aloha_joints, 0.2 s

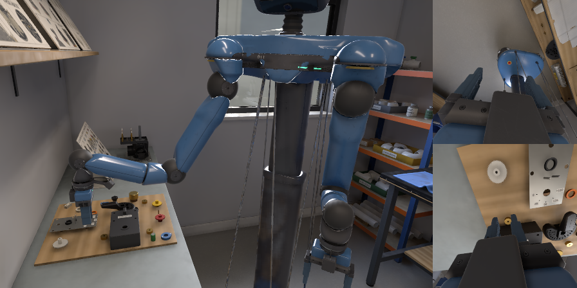R joints 45 24 85 0 -109 0, 427 -566 967, 0 0 -100, -71 -70 0, 27. L joints 5 -20 131 0 -111 -5, 299 233 941, 0 0 -100, 0 -100 0, 94. Torso joints 774. Base. Camera 1016 229 1541, -86 -42 -30, -45 89 4
[0.083, -0.351, 2.287, -0.001, -1.933, -0.080, 1.00, 0.790, 0.415, 1.490, 0.003, -1.903, 0.002, 0.29, 0.774, 0.000, 0.000, 0.000]

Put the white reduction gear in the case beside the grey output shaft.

[0.079, -0.350, 2.286, -0.002, -1.934, -0.077, 1.00, 0.790, 0.534, 1.265, 0.003, -1.797, 0.001, 0.29, 0.774, 0.000, 0.000, 0.000]
